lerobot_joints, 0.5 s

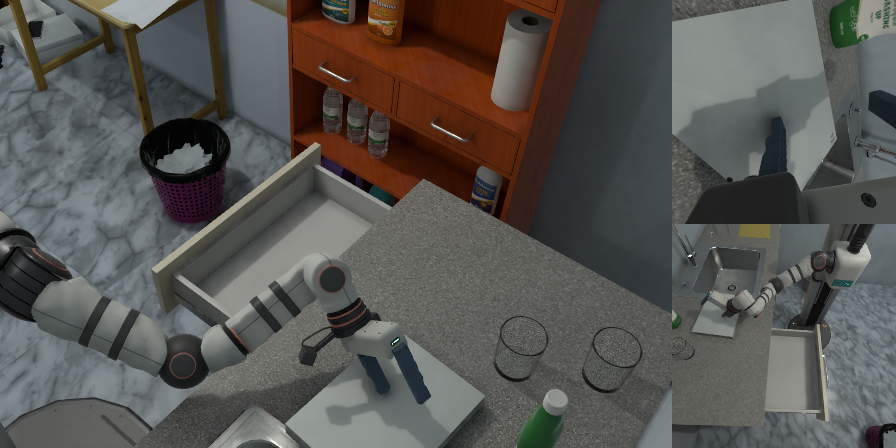R joints 30 58 74 8 -101 -19, 356 -654 960, -10 -67 -73, -11 -73 68, 96. Torso joints 689. Camera -204 -977 2035, 54 42 -73, 63 -78 2
{"j1.pos": 30.4, "j2.pos": 58.0, "j3.pos": 73.7, "j4.pos": 8.0, "j5.pos": -101.1, "j6.pos": -18.8, "grip.pos": 100, "t1.pos": 688.8}

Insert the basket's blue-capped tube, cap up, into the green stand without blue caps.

{"j1.pos": 29.4, "j2.pos": 58.0, "j3.pos": 73.4, "j4.pos": 8.5, "j5.pos": -100.2, "j6.pos": -18.1, "grip.pos": 100, "t1.pos": 688.7}
